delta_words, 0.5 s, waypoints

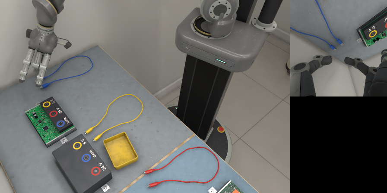R -431 738 773, -34 93 -13, -3 -15 -99, 34, tips 0 -30 158, 30 124 157, 0 27 160, -30 124 157. Camera 1701, 1 77 63, 100 -1 0

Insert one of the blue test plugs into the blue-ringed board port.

R left 22 down 53 near 1 tipaway 1 ccw 17 tipleft 14 open 1t500501500i500500500m500501500r500500500
